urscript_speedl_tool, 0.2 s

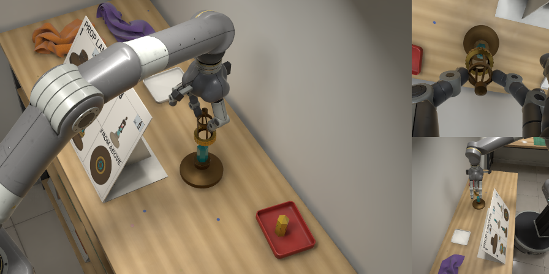R 46 1186 1054, 0 100 0, -61 0 79, 32, tips 0 -29 176, 30 94 177, 0 27 178, -30 97 175. Camera 1414, 3 77 64, 100 -4 0

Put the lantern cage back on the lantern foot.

speedl(in_tool([-0.008, 0.022, 0.045, 0.00, 0.01, 0.05]), a=5)
rq_move(225)
set_thumb([0.000, 0.000, 0.000])
set_index([0.000, 0.000, 0.000])
set_middle([0.000, 0.000, 0.000])
set_ring([0.000, 0.000, 0.000])
